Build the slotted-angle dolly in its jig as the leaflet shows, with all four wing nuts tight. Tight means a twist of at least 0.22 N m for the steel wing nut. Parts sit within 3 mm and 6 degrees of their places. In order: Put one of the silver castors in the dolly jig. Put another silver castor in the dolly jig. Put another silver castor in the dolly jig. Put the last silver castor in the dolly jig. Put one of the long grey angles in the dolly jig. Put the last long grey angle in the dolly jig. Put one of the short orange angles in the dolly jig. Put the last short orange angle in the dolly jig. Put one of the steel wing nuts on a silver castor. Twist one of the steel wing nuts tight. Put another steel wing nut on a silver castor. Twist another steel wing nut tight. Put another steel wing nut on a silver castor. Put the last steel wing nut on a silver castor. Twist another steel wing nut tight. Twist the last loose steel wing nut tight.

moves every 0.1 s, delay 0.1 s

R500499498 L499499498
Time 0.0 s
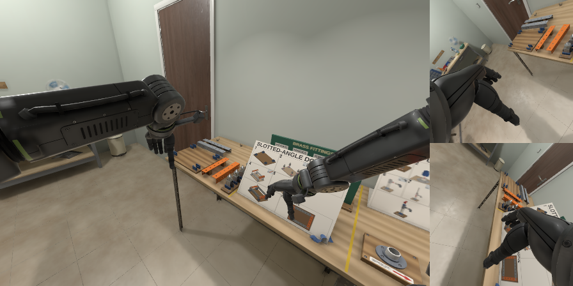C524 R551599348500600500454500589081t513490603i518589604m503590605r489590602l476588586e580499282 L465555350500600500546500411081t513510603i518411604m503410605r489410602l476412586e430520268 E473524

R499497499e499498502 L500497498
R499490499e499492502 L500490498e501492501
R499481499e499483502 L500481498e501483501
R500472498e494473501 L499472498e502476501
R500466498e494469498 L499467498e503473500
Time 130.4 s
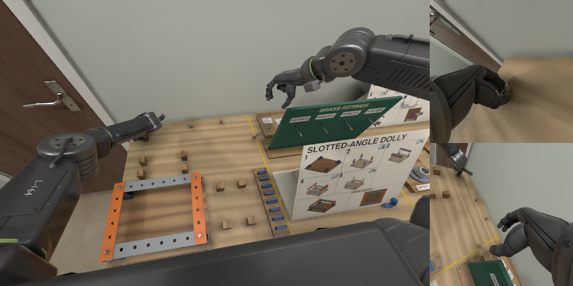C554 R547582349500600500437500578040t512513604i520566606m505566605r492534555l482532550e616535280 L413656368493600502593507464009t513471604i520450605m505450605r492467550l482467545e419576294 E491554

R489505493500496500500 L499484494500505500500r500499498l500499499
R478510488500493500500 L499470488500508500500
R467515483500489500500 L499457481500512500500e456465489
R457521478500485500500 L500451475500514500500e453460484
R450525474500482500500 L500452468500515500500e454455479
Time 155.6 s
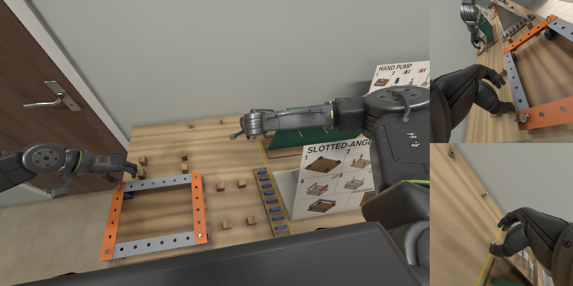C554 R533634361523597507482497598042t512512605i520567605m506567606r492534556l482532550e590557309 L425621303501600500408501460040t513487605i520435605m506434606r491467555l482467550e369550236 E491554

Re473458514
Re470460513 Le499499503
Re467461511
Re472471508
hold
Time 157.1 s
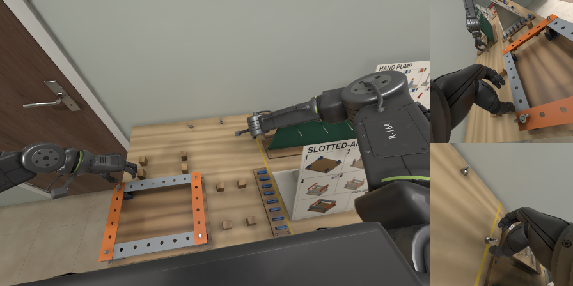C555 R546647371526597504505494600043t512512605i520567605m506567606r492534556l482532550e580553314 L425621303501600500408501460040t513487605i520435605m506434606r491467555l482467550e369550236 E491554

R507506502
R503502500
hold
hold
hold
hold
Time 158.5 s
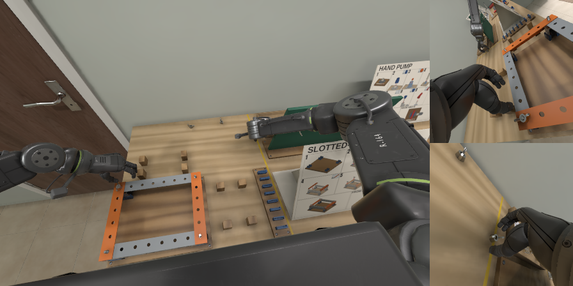C554 R548654372527596504509493599043t512512605i520567605m506567606r492534556l482532550e581564312 L425621303501600500408501460040t513487605i520435605m506434606r491467555l482467550e369550236 E491554

hold
Rt501504500i500497500m500497500
Rt501509500i500492500m500491500
Rt501513500i500488500m500488500
Rt501513500i500488500m500487500
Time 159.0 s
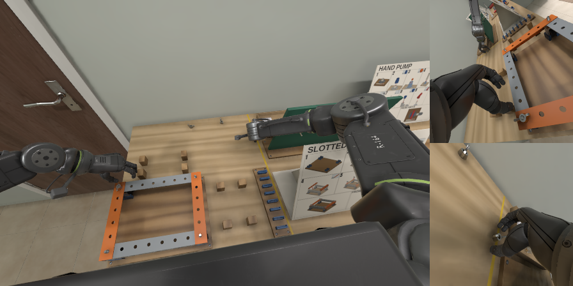C554 R548655372526596504509493599038t511514605i520564605m506564606r492534556l482532550e581565312 L425621303501600500408501460040t513487605i520435605m506434606r491467555l482467550e369550236 E491554

Rt502512500i500488500
Rt502505499i500497500m499497499r500500499
Rt502511497i499495499m499494498r500500498l501501498
Rt502514495i499494497m499492497
R501500499t501512496r500500497
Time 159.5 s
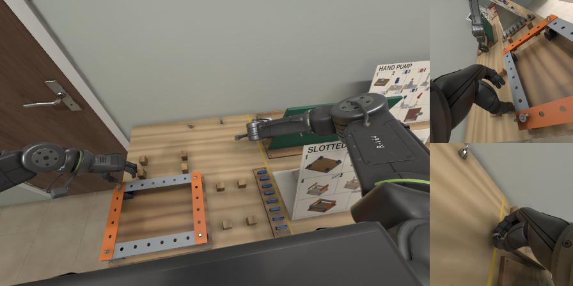C554 R548655372526596504509493599012t512528604i520551605m505552605r492534555l482533550e580565312 L425621303501600500408501460040t513487605i520435605m506434606r491467555l482467550e369550236 E491554

Ri499494498l501500498
Rt500506498i499497499m500495498r500500498
Rr500500498l500500498
Rr500500498l500500498
Rr500500498
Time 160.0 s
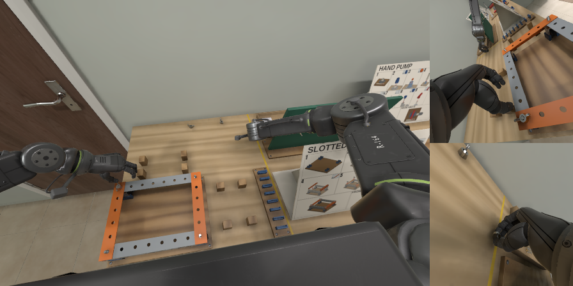C554 R548656372527596504509493599009t513529604i519550605m505550605r492534552l483533547e580565312 L425621303501600500408501460040t513487605i520435605m506434606r491467555l482467550e369550236 E491554

hold
R499494497500498500500r500501498l500500498 L505502499500504501500
R495484494500495500500e512496495 L513507499500510501500
R490470489500491500500 L519511499500517500500
R485457484500488501500 L522514500500521500500
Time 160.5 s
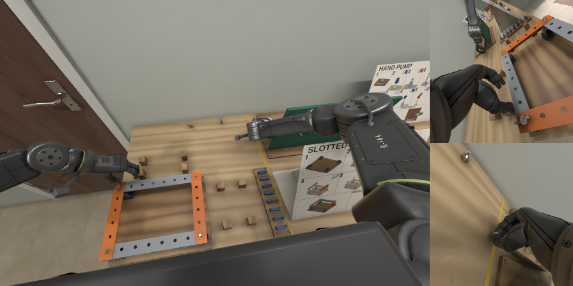C554 R547653371527596505506493600009t513529604i519550605m505550605r492534549l482533544e582564312 L428622303500600500406500466040t513487605i520435605m506434606r491467555l482467550e370550238 E491554

R479452479500486501500t499508498m500494498r499501499l500501499 L520517500500518500500
R473453474500485500500t499509497i500496499 L514521500500511500500
R472462472500484500500t500510497m500493497 L508522499
R476474475500481500500r500501499l500501500e508482497 L503521498
R479485478499478500500e508488496 L501517498
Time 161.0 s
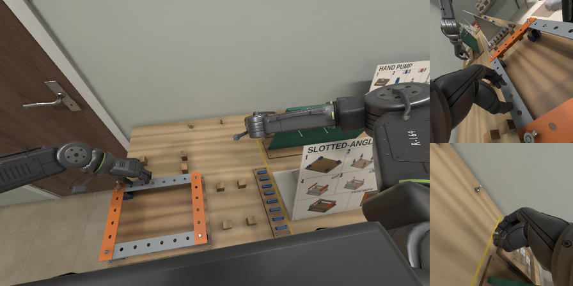C554 R537635362525596511485492599008t512529604i520549605m505550605r491535548l482534543e590556309 L434631303500600499401500485040t513487605i520435605m506434606r491467555l482467550e372552249 E491554

R479491478499476500500e506489497 L501512499501500500500
R477493476499476500500 L501509499
R475493473500476500500 L501508499
R472494471500476501500 L500507499
R471494471500475501500 Lm499499500
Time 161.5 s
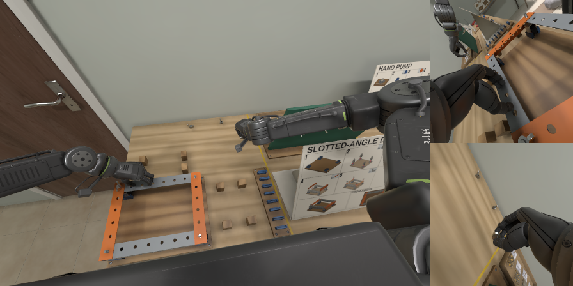C554 R527631353520596519452493588008t512529604i520549605m505550605r491536547l482535543e592551308 L434635304500600500401500485040t513488604i520435605m506435605r491467555l482467550e372554251 E491554

R470495472499475500500
R471495473499476500500
R470494472499476500500e495493504 L499507499
R471494472500476500500e496497503 Lt500499500i500499501m500499501
R471494472500476500500e496499503 L499507499
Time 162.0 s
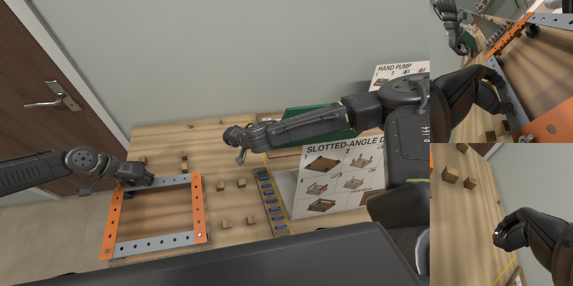C554 R514629341512596524425493565008t512529604i520549605m505550605r491536547l482535543e592550309 L434635304500600500401500485040t513488604i520435605m505435605r491467555l482467550e372554252 E491554

R471494472500476501500
R470494472500476501500 Lt500498501
R470494472499475501500 Lm500498501
R471494472499475500500
R471494473499476500500
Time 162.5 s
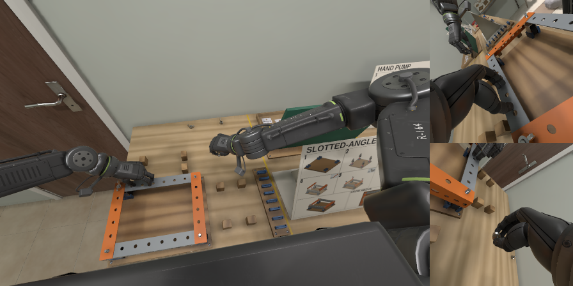C554 R501627330502596527406493534008t512529604i520549605m505550605r491536547l482535543e588549311 L434635304500600500401500485040t513487605i520435605m505435605r491467555l482467550e372555252 E491554

R471494473500476500500
R471494473500476500500e474484511
R471494473500476500500e470482511
R472494473499476500500e467481510 Lt499498500
R475496476499478500500e468481509
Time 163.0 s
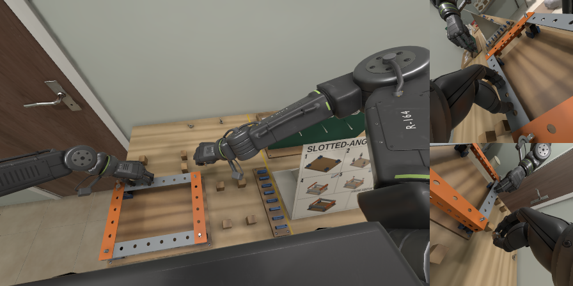C554 R489623318493596526400493500008t512529604i520549605m505550605r491536547l482535543e578543316 L434634304500600500401500485040t513487605i520435606m505435605r491467555l482467550e372554252 E491554

R479501480499480500500
R484508485500485500500 Lt499499499
R489516490t499507498i500499500m500494497
R494517494
hold
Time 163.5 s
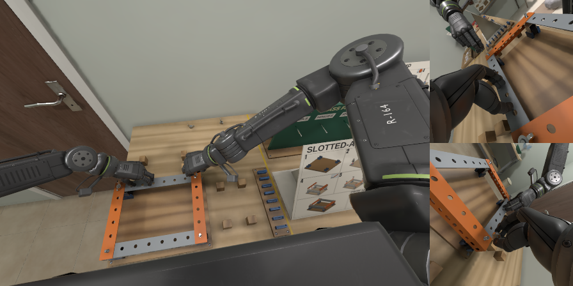C554 R481627311488596524403493477008t512529604i520549605m505550605r491536547l482535543e567540319 L434635304501600500401501485040t513487604i520434605m505434605r491467555l482467550e373555252 E491554

hold
hold
hold
Lt499498501
hold
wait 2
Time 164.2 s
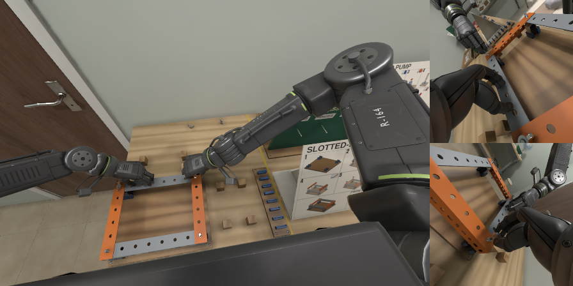C554 R481629310488596524403493477009t512528604i520549605m505550605r491536547l482535543e566543319 L434635304501600500401501485040t513487604i520434606m505434605r491467555l482467550e372555252 E491554

hold
R500500501 Li499499500
hold
Lm501498501
hold
Lt499499500
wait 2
R500502500499500498500
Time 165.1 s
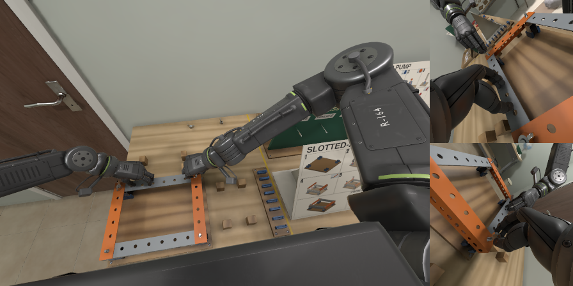C554 R481629310488596524403493477009t512528604i520549605m505550605r491536547l482535543e566543319 L434635304500600500401500485040t513487605i520434605m506434605r491467555l482467550e372554252 E491554

R500504501498500496500 Li500500499
R500505501 Lm500498501
R500505501
R500505500 Li500500501
R500506500 Lt498499500
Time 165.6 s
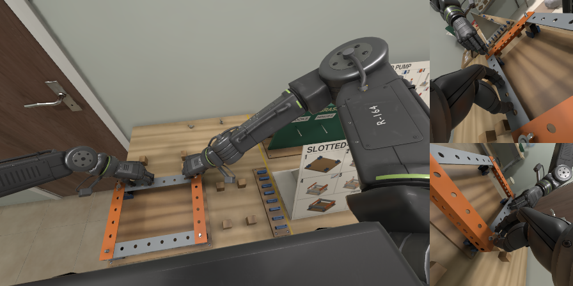C554 R481630311491597522403496477009t512528604i520549605m505550605r491536547l482535543e563541320 L434635304500600500401500485040t513487605i519434604m506434605r491467555l482467550e373554252 E491554

R500506500
R500505500
R500504500 Li501500500
R500502500
hold
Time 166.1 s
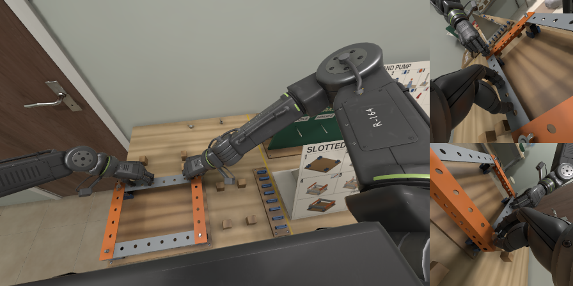C554 R481633311491597522403496477009t512528604i520549605m505550605r491536547l482535543e563544320 L434635304500600500401500485040t513487605i520434605m505434605r491467555l482467550e372554252 E491554

Rt499509498
Rt499507498m500495498
hold
Rt500509497m500494497
Rt499507498m500495498
Lt497499499
hold
Lm499498501
hold
Rt500504499i500499500m500497499 Lt498498500
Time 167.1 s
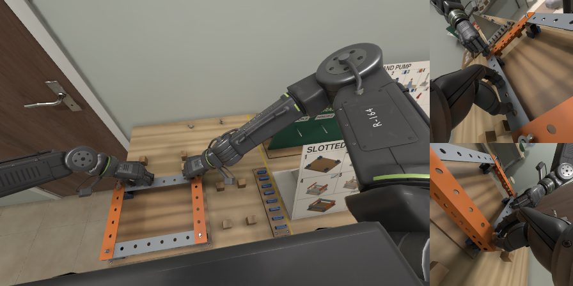C554 R481633311491597522403496477009t512528604i520549605m506550605r491536547l482535543e563544320 L434635304501600500401501485040t512487604i520435605m505435605r491467555l482467550e372555252 E491554

Rt500501500i500500501m500499500 Lt498498501
Rt500499500i500501500m500501500
Rt500498500i500502500m500502500
Rt500498500i500503500m500503500
Rt500497500i500504500m500503500
Rt500493500i500508500m500508500r500498502l500499502 Lt499499501
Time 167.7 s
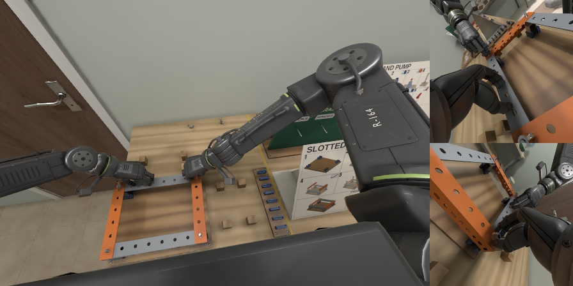C554 R481633311491597522403496477014t513526605i520552605m506552605r491536547l482535543e563544320 L434635304500600500401500485040t512487604i520434605m505434605r491467555l482467550e372554252 E491554

Rr500498503l501498503 Lm500498502
Rr500498505l501498505
Rr500500504l500500503 Lt499500500
Rr500500503l500500503
hold
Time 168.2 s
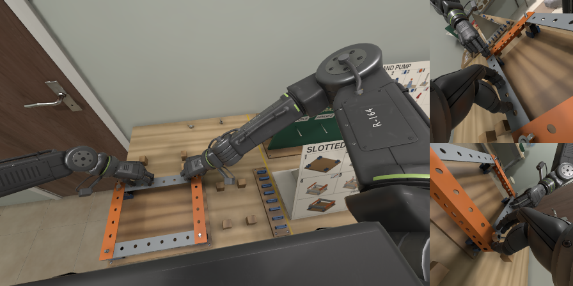C554 R481633311491597522403496477028t513519605i520559605m506560605r492534552l482533547e563544320 L434635304500600500401500485040t512487605i520434605m505435605r491467555l482467550e372554252 E491554

R500500500497500499500r500500502
R499500501492500497500l500500501 Lm501497501
R499500501488500495500r500500502
R498499502486500494500 Lt500499499
R496498501487500494500t500495500i499506500m499505500l501500501 Li499500500
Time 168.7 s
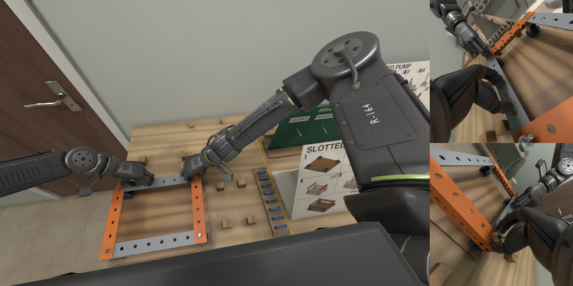C554 R480633310494599513403497477028t513519605i520559605m506560605r492534555l482533549e559539320 L434635304500600500401500485040t513487605i521434605m505435605r491467555l482467550e372554252 E491554

R492497499489500495500t500494500m499506500 Lm500497501
R491498495493500496500
R493499491496500498500i500502500 Li499501500
R495500488
R494500487 Lt500500501
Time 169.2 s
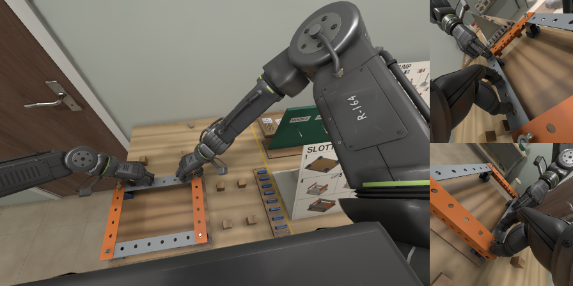C554 R478632308500600500403500477039t512513605i520565605m505565605r492534555l482533550e545529319 L434635304501600500401501485040t512487604i520433605m505434605r491467555l482467550e373555252 E491554

R491500489
R487500491
R485500495t503503500 Lm500497502
R484500499t503505500
R484500504t503506500 Li499501501
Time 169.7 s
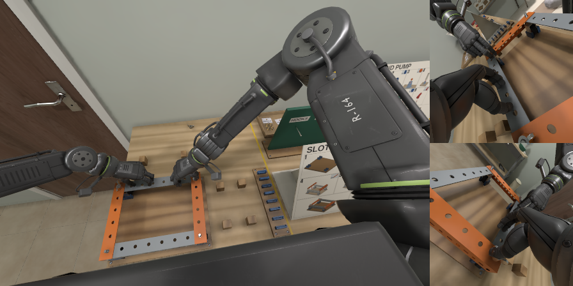C554 R473632305500600500403500477044t512508605i520565605m505566605r492534555l482533550e542531319 L434635304500600500401500485040t512487604i520434605m505435605r491467555l482467550e372554252 E491554

R486500509t501507500
R490500513t500508499
R495499515t499508499 Lm500496501
R500500516t497506499
R504500516
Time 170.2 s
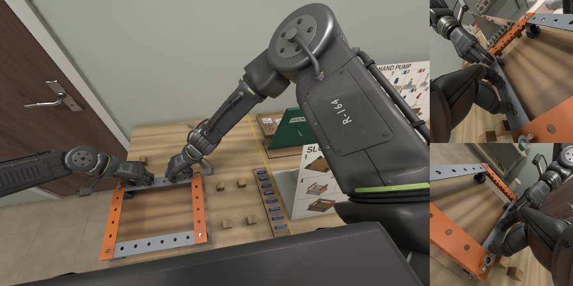C554 R469632309500600500403500477037t516516604i520565605m505566605r492534555l482533550e536530318 L434635304501600500401501485040t512487604i520434606m505435606r491467555l482467550e373555252 E491554

R508501514t495501500 Li500501500
R512501511t495499500 Lm501496501
R515501507t495497500
R517501503t495495500 Li500501499
R517500498t496493501
